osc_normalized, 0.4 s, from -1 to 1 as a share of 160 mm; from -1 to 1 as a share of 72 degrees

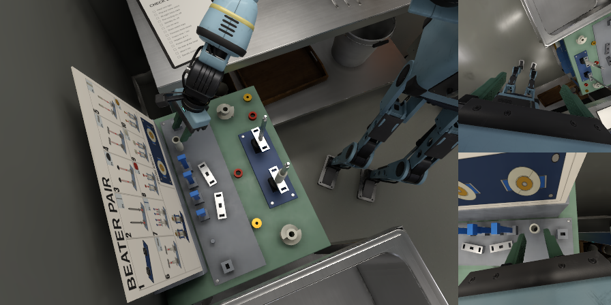R 364 -730 889, 37 -30 -88, -63 -78 0, 37. L 361 -62 1255, 0 0 -100, 0 -100 0, 110. Base. Camera 623 -480 1629, -31 -13 -94, -34 94 -1

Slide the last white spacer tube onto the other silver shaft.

[0.005, -0.007, -0.006, 0.000, 0.000, 0.000, 0.33, 0.000, 0.000, 0.000, 0.000, 0.000, 0.000, -1.00, 0.000, 0.000, 0.000]
